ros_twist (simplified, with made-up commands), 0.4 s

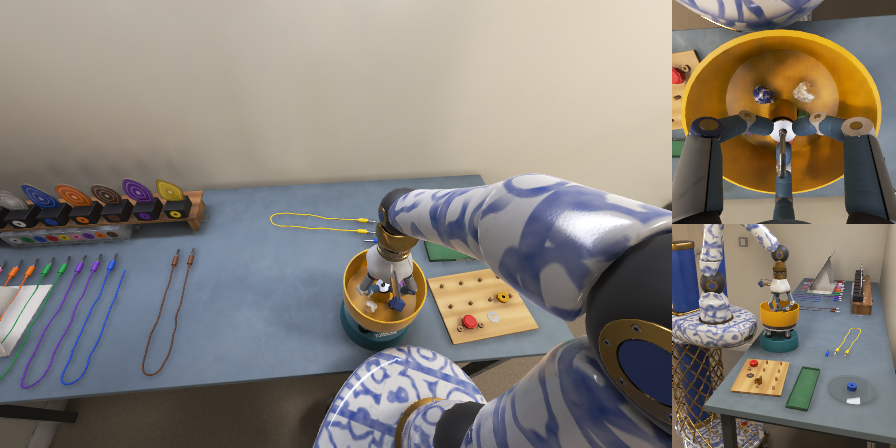R 306 167 175, 0 0 -100, 17 99 0, 23, tips 0 -21 132, 16 9 133, -17 9 132. Base. Head 19 52. Camera 11 175 753, 58 20 -79, 32 -95 0

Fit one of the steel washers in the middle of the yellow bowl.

twist: {linear: {x: 0.000, y: 0.000, z: -0.007}, angular: {x: 0.00, y: 0.00, z: 0.00}}
gripper: {position: 0.026}
thumb: {thumb_x: 0.000, thumb_y: -0.009, thumb_z: 0.003}
index: {index_x: 0.013, index_y: 0.006, index_z: 0.005}
middle: {middle_x: -0.012, middle_y: 0.005, middle_z: 0.005}
cmd_vel: {linear: {x: 0.000, y: 0.000}, angular: {z: 0.000}}
head: {pan: 0.00, tilt: 0.00}
